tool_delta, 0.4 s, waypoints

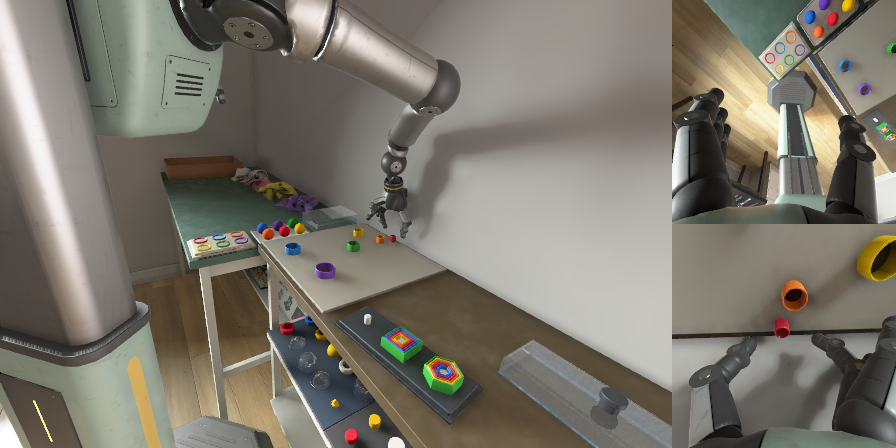R 212 380 949, 14 98 17, -60 -5 80, 65, tips 0 -42 145, 23 102 129, 0 40 146, -23 99 132. L -377 -6 885, 0 100 0, 97 0 -24, 126, tips 0 76 145, 23 -74 147, 0 -74 147, -23 -74 147. Camera 435, 2 36 93, 100 -4 0

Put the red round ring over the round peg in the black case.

R499499506500498496472t500515500i500500500m500485500r500504496 L500500500500500500500
